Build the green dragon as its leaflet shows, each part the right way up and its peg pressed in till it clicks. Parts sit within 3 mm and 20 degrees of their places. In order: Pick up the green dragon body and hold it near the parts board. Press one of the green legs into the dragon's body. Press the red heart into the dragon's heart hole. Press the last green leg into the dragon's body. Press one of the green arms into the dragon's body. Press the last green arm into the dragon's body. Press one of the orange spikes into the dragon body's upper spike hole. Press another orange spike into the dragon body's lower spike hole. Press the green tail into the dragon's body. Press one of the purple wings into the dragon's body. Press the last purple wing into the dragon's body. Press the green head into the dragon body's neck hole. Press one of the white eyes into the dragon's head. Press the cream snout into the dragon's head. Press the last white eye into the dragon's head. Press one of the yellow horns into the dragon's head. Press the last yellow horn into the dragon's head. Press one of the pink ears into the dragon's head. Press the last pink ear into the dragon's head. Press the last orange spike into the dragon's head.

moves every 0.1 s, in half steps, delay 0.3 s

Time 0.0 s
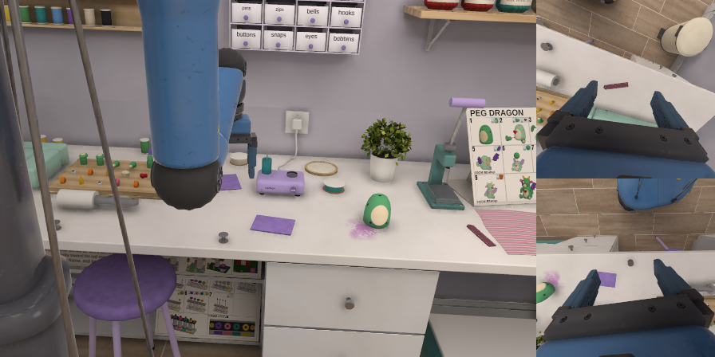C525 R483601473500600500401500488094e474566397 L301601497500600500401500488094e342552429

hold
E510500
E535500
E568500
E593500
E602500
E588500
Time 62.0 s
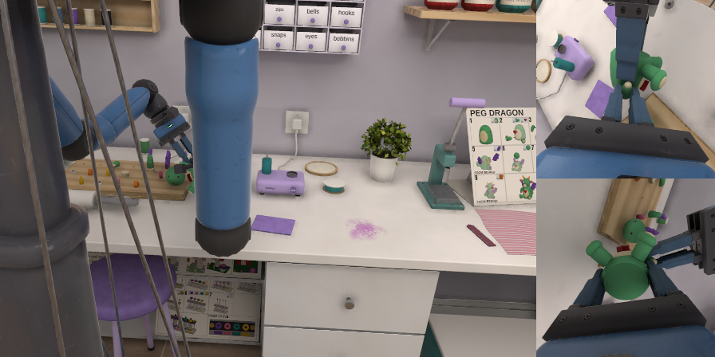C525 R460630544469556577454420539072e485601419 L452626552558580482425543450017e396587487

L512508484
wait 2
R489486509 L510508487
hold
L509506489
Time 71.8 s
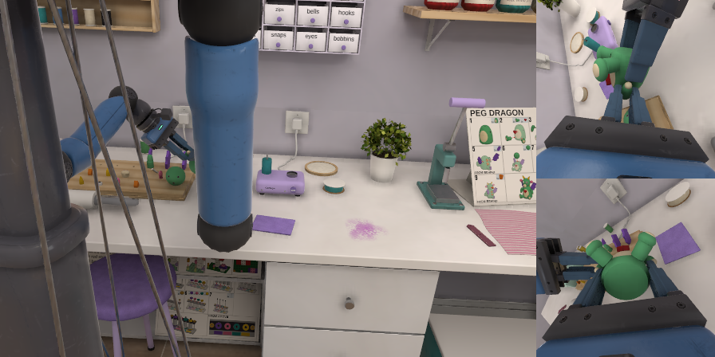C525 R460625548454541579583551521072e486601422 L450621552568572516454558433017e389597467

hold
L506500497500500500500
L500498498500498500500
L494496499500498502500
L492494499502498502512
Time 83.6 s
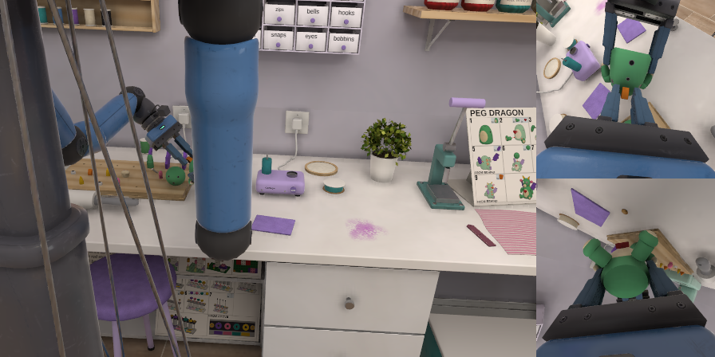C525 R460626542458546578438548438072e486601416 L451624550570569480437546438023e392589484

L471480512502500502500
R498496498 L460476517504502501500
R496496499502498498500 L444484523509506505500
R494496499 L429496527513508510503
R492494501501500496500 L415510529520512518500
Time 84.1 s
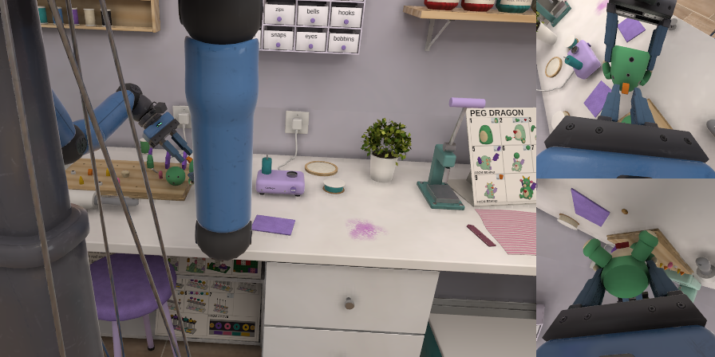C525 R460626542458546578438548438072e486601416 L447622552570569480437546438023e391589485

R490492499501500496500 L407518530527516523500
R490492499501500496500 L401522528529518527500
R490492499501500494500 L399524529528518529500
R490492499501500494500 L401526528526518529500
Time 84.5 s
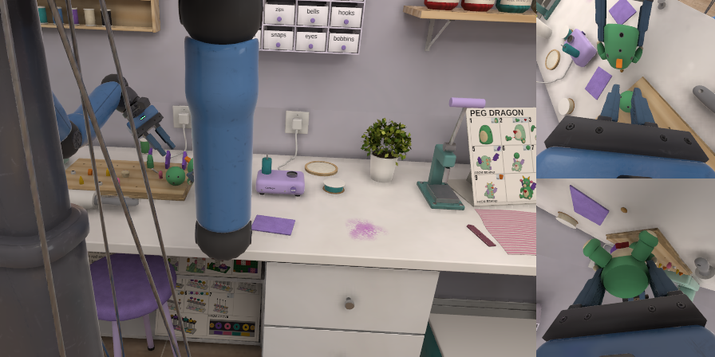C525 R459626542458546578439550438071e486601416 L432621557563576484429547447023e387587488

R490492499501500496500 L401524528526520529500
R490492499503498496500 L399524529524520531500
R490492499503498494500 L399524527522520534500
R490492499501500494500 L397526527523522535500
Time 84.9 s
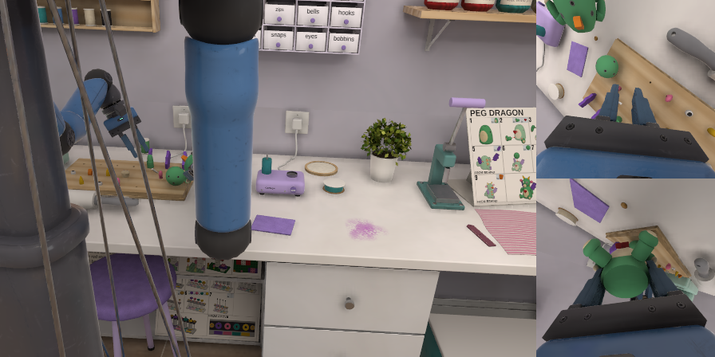C525 R456625542460548578441552438071e485601416 L410627564545589494415540467026e383587489

R490492499501500496500 L399528527523522535500
R490492499503500496500 L404530526520522534500
R492494499503500496500 L416532523518520528500
R494496499501500496500 L439526516513514521500
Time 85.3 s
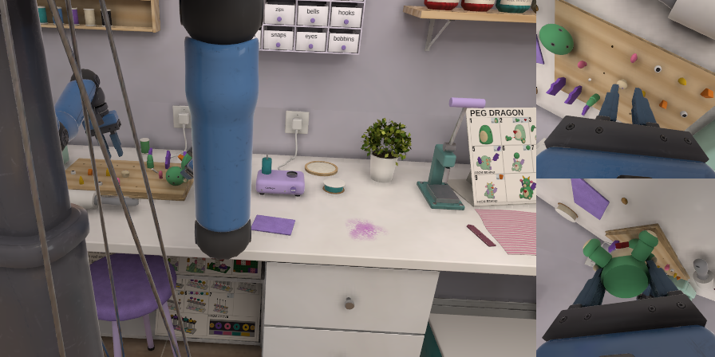C525 R454624542462549579444556438071e485601417 L388632570522597505403522488026e379587489

R496494499 L461518509508510513500
L482508504
L496502500
L500500500502500502500
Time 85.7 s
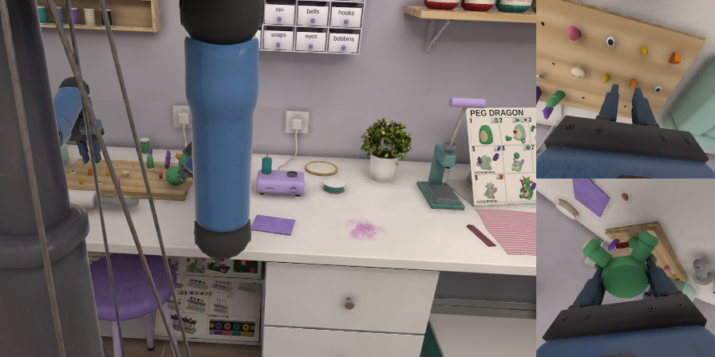C525 R452623542464549579446558439071e485601417 L370638575503599515400503503026e377588487

hold
hold
L502506498
L502516498
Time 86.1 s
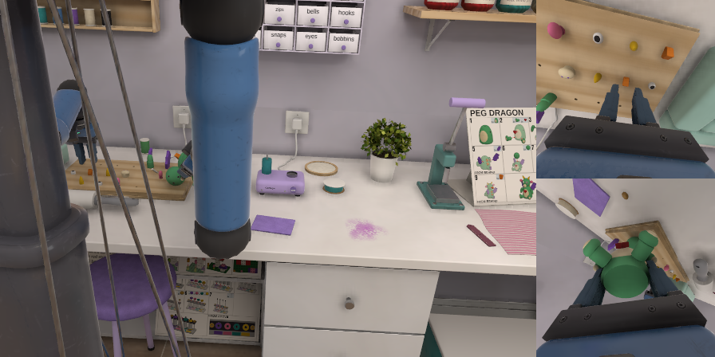C525 R452623542464549579446558439071e485601417 L367640576501598517400500506026e376588487

L500528500
L500534500
L500528498
L502520498500500500474
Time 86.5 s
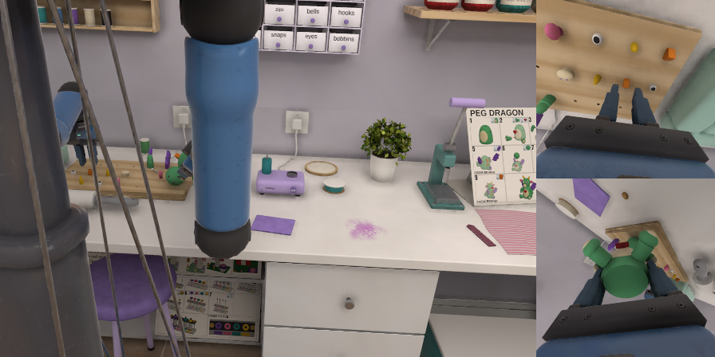C525 R452623542464549579446558439071e485601417 L368642576501598517400500506026e376588486

hold
L500500500
hold
hold
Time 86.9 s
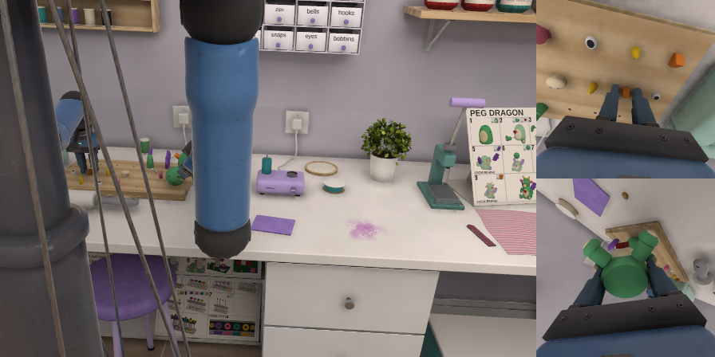C525 R452623542464549579446558439071e485601417 L368648576501598517400500506026e376588486

hold
hold
L500494498
L500486498
L500476500
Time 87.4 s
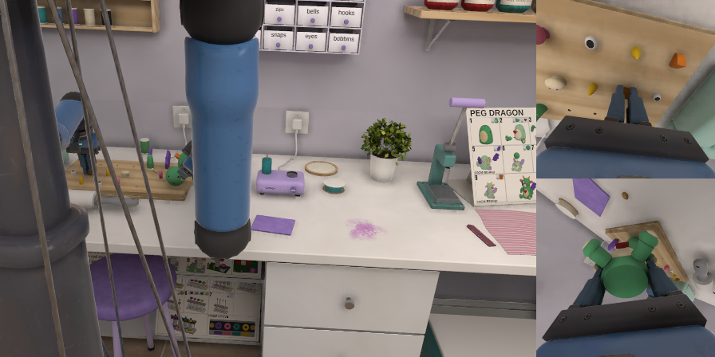C525 R452623542464549579446558439071e485601417 L368648576501598517400500506011e376588486

L504466500
L515458492497494494500
L532454484494488485500
R500498498 L561452472489480473500
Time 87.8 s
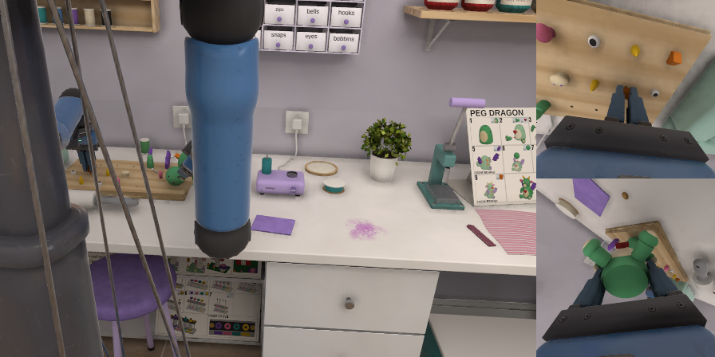C525 R452623542464549579446558439071e485601417 L368645576501598517400500506011e376588486

L586452461483472464500
L601454457483470458500
L607456456480472456500
L604460459481476460500
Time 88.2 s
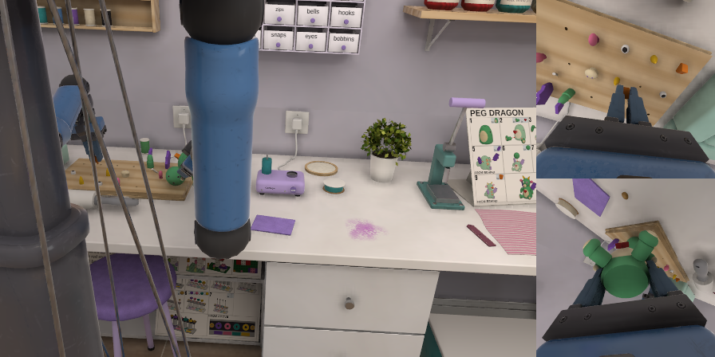C525 R452623542464549579446558439071e485601417 L378634571513598512401514493011e377589486

L598462462481480462500
L594464460479482464500
L590464461478484466500
L590462463478484466500
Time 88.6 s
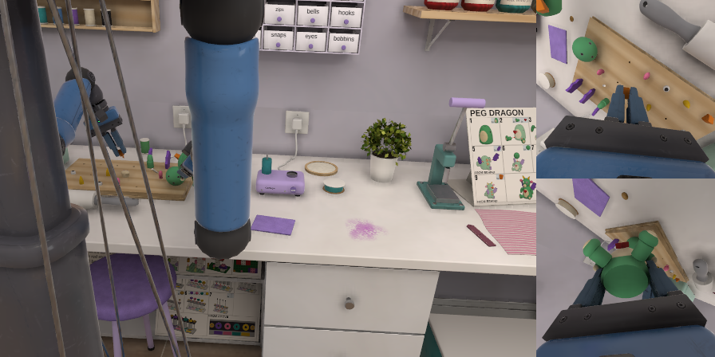C525 R452623542464549579446558439071e485601417 L400625562540591505413540470011e380590483

L590462463478484466500
L588468463478486470500
L580474466479488474500
L567488474484492482500
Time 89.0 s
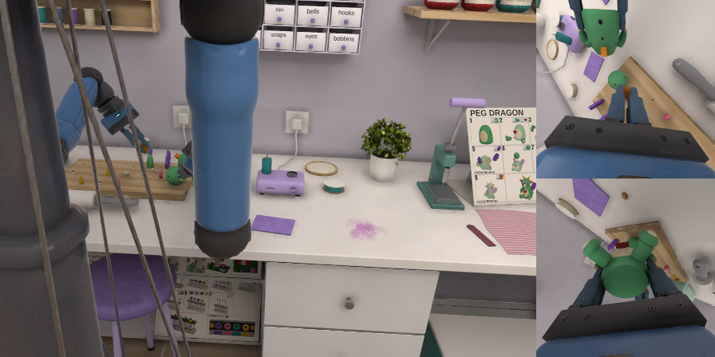C525 R452623542464549579446558439071e485601417 L420617554561579497430553452011e382592479

L552500481491494489500
L533506488
L517508494
L506504497500500498500
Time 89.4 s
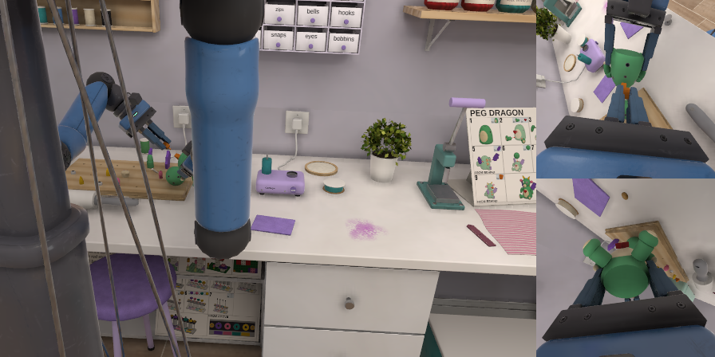C525 R452623542464549579446558439071e485601417 L436613548573568492442556440011e385594476

hold
hold
hold
L504504498
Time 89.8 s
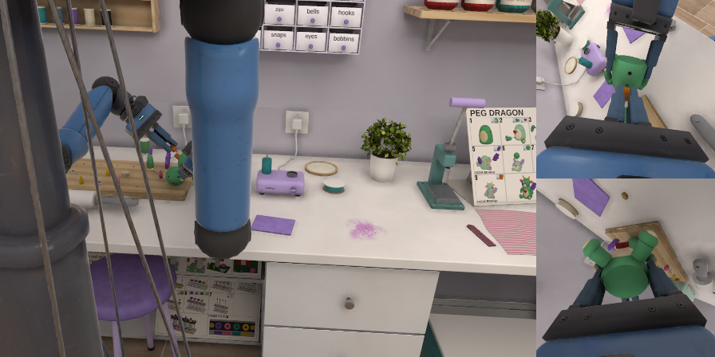C525 R452623542464549579446558439071e485601417 L440614547575566493444556439011e386594474

L507510495
L511510495502500502500
L512508497
L510506497
L508506497
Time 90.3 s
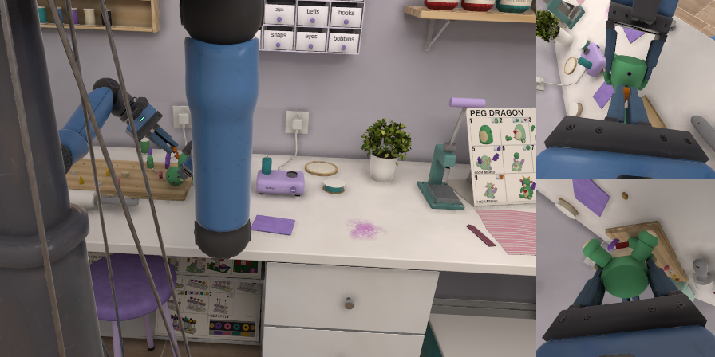C525 R452623542464549579446558439071e485601417 L441616546575566492444556439011e386595473

hold
hold
hold
L504500498
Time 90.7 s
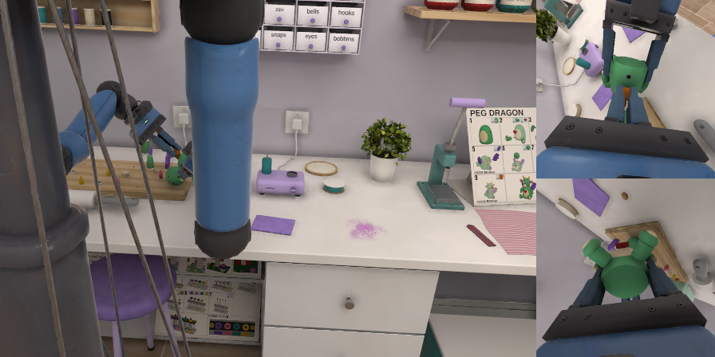C525 R452623542464549579446558439071e485601417 L443617546574567493444556439011e387595472

L509502495
L513504490
L517504488
L519506488
L518506486
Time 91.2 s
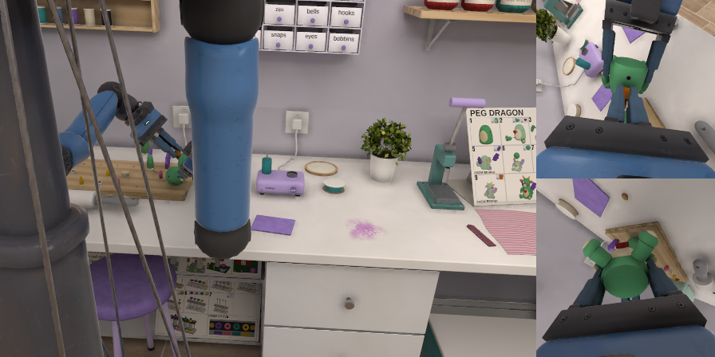C525 R452623542464549579446558439071e485601417 L444618545574567493444556439011e387595472

L516504486
hold
L515504488
hold
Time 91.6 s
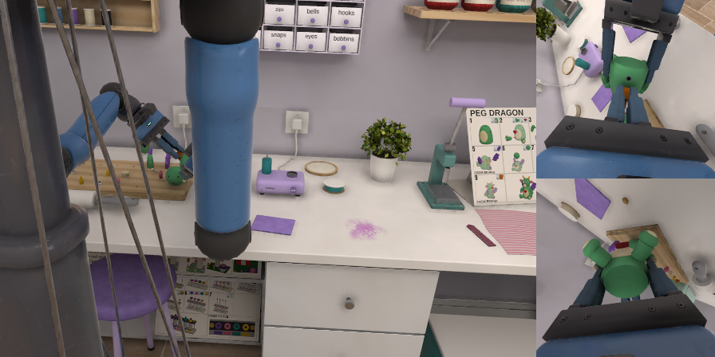C525 R454623541465550579446558439071e485601416 L445618545573568495444556439011e388595471

hold
L507502493498502498500
L500498498
L496498500500500500500
L492498503500498502512
L494498501
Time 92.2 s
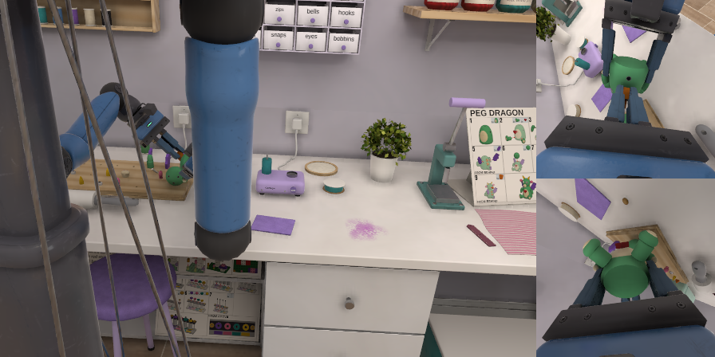C525 R454623541465550579446558439071e485601416 L445618545573568495444556439011e387596471

L498498500
hold
hold
hold
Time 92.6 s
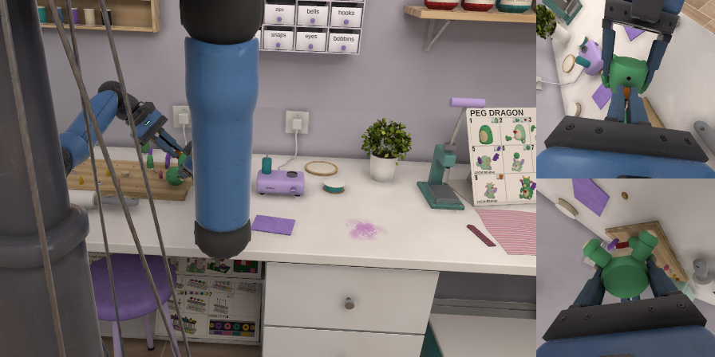C525 R452623542463549579446558439072e485601417 L444618545573568496444556439011e387595471

L498498500
L492494501
L484488504
L471480510502500500500
R500498500500502500500 L460478517504500503500
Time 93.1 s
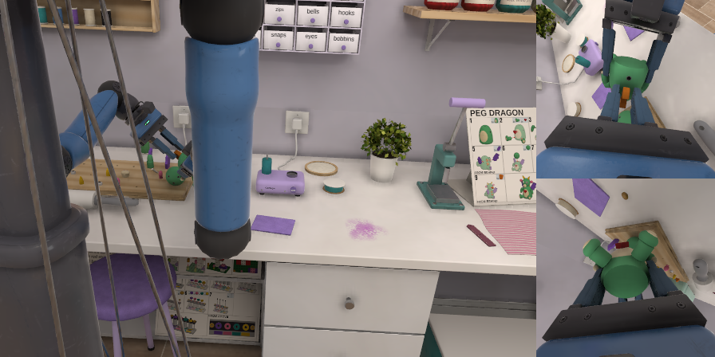C525 R452623542464549579446558439072e485601417 L443617546573568495444556439023e387595471

R504498503500504498500 L454488536514502512500
R507500509500508498500 L454504554523506521513
R512502513498512498500 L456522570532510530500
R514504514498514496500 L458532582537514540500
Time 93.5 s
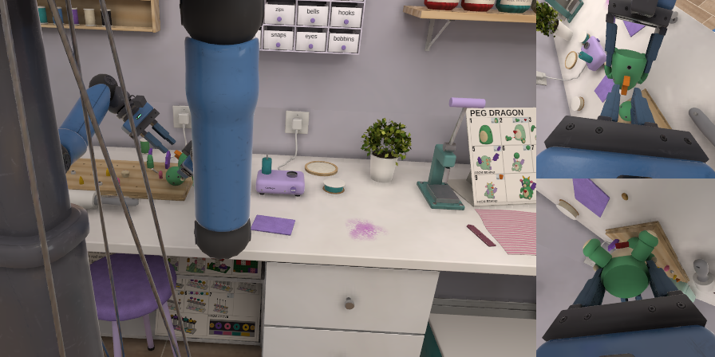C525 R452623542465550579446558439072e485601417 L436614549571570498443556440023e386595473

R514504514498514496500 L458536586540518545500
R514502512498514498500 L456534586540520547500
R514500512500514496500 L454532584539524552500
R514502514500516496500 L454530582539526554500
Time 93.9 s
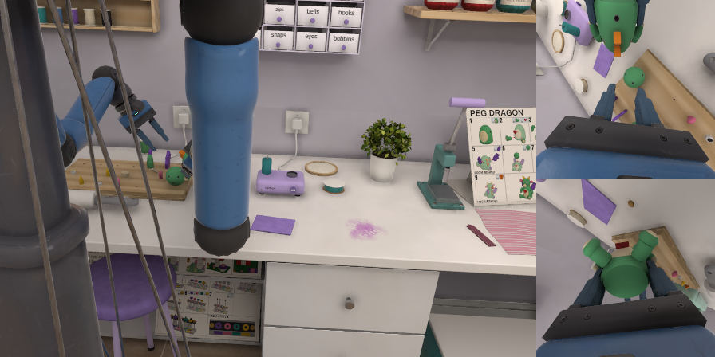C525 R455624546473552581442559443072e485601419 L426619565552585511424552460036e386591481

R514502512500516498500 L455528578535528554500
R511500511500512498500 L461524571531528553500
R507498509500508498500 L470514552523522539500
R505498505502506498500 L482508530515514526500
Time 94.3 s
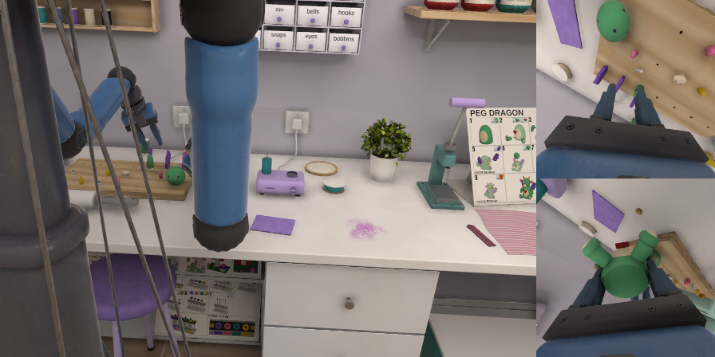C525 R458625549484554583437559450072e484601422 L416627584522593530404526489036e390587488

R502498500 L492504513508508513500
hold
R502498498500500500500
hold
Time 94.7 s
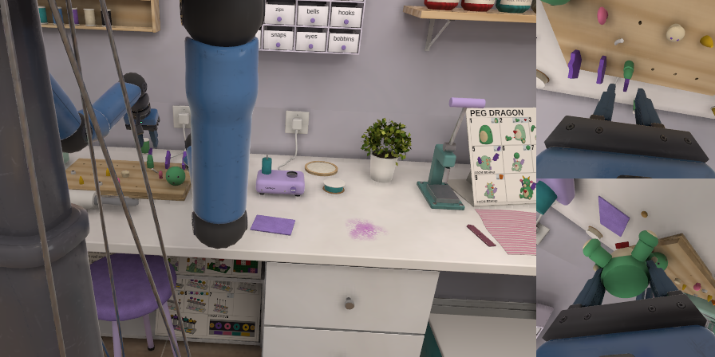C525 R460625551490554584435560454071e483600424 L411630594503591541400501505036e392584492

R500496498
L500508500
L500518498
L500534498
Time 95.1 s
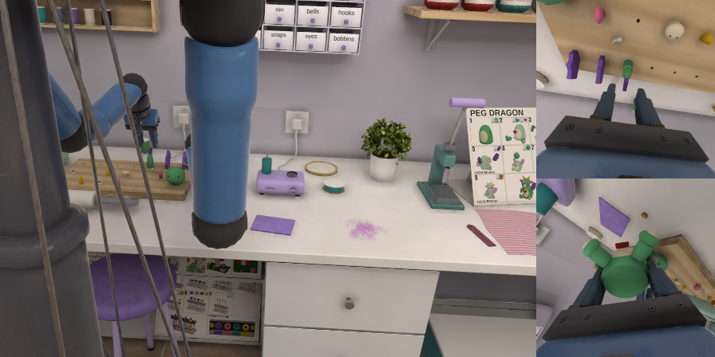C525 R460626551490554583435560453071e483600424 L410630594503591542400500506036e393584492

L500550498
R500498500 L500554498
L502552498
L502540498
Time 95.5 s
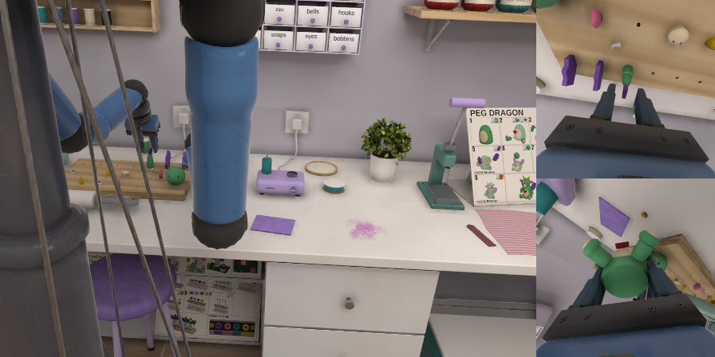C525 R460625551490554583435560453071e483600424 L411636594503591542400500506036e393584491

L500524498502500502464
hold
L500502498500500500500
hold
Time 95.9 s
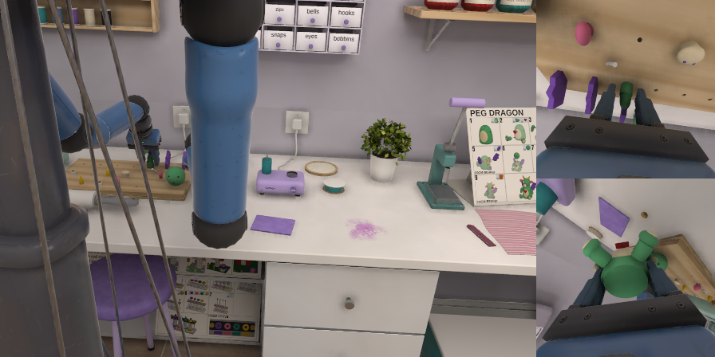C525 R460626551490554583435560453071e483600424 L411646594502591542400500506036e393584492

hold
hold
hold
hold
hold
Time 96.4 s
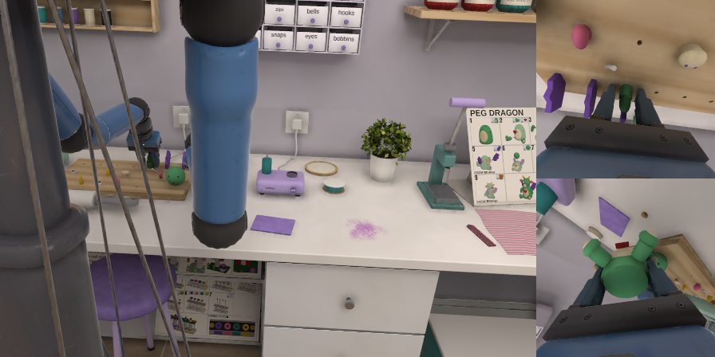C525 R460625551490554583435560453071e483600424 L411647594502591542400500506036e393584491

L500492498
L500484498
L500476498
L500466498
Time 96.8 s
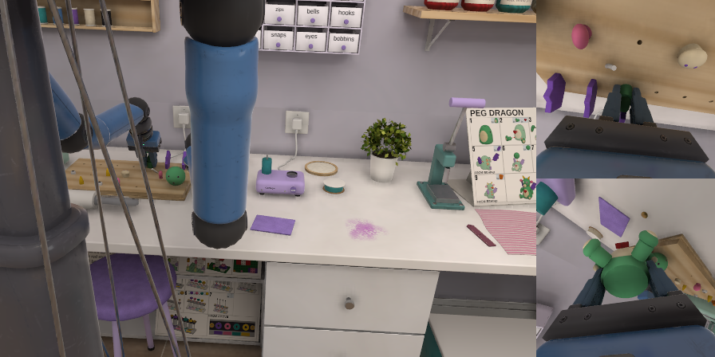C525 R460625551490554583435560453071e483600424 L411647594502591542400500506021e393584491

L505458491495496495500
L512454480492492487500
L522452465485486476500
L534452449478480466500
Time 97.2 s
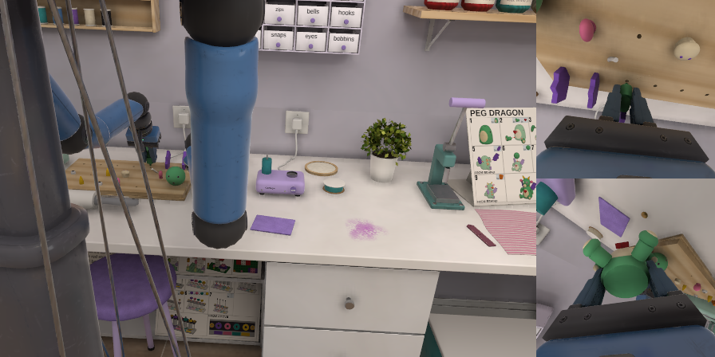C525 R460626551490554583435560453071e483600424 L411642594502591542400500506021e393585491

L545450442473478459500
L553452437472478455500
L556452435471482457500
L556452433471486459500
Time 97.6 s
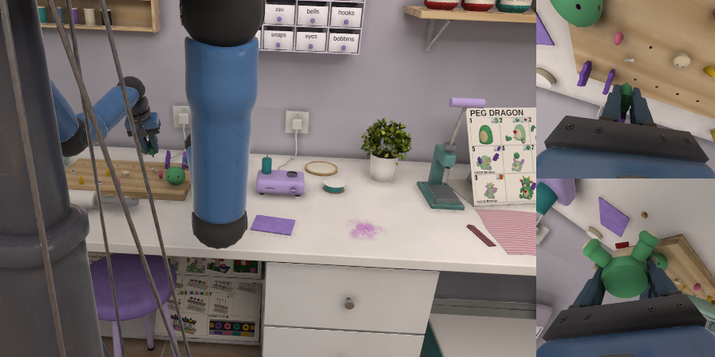C525 R460626551490554583435560453071e483600424 L416632587514593533402517494021e392586489

L558450432471486461500
L560452432469488462500
L563460436471492465500
L561470442476494471500
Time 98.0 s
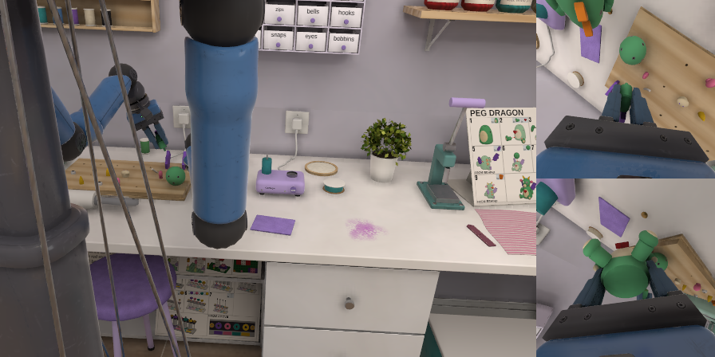C525 R460626551490554583435560453071e483600424 L427621573540590518413543474021e390588486

L555486455483496480500
L544500468488498487500
L528506480
L515506488
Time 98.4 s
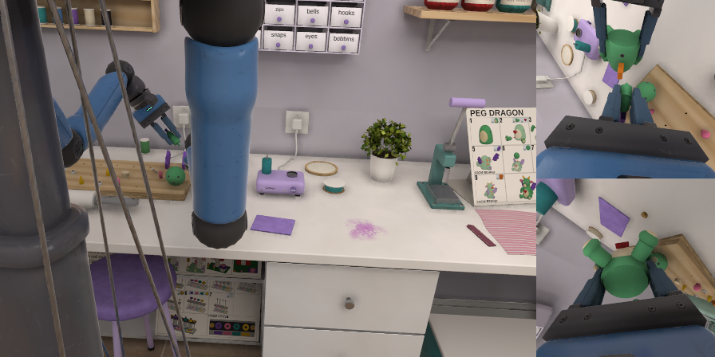C525 R460625551490554583435560453071e483600424 L440613559560580504428556458021e390590482

L507504495
hold
hold
hold
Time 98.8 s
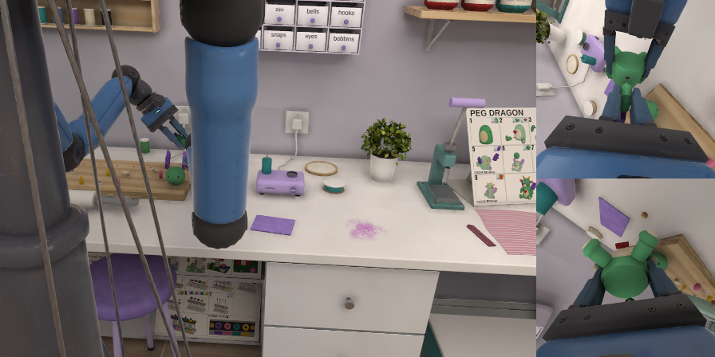C525 R460626551490554583435560453071e483600424 L447613554564577500432557455021e391592479

L504502498500498500500
L507506495
L509510493500498498500
L509510493
L509506493
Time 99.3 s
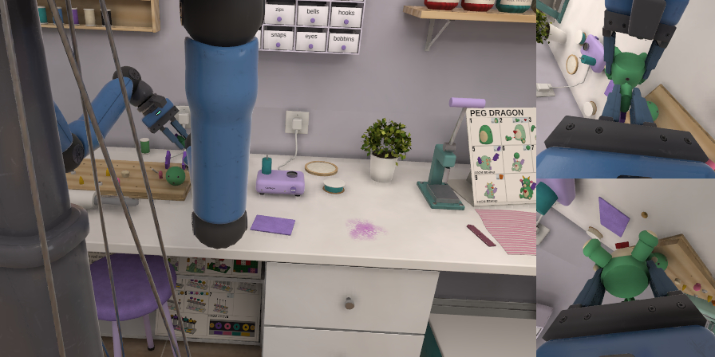C525 R460626551490554583435560453071e483600424 L448614554564576501432557454021e391592479

L507504495
hold
hold
hold
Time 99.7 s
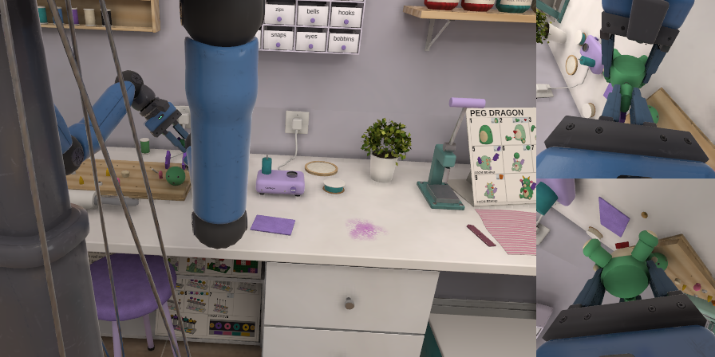C525 R460626551490554583435560453072e483600424 L450616553565576501433558453021e392592477

L504500498
L507504495
L509506493
L511506493
L513508492498500500500
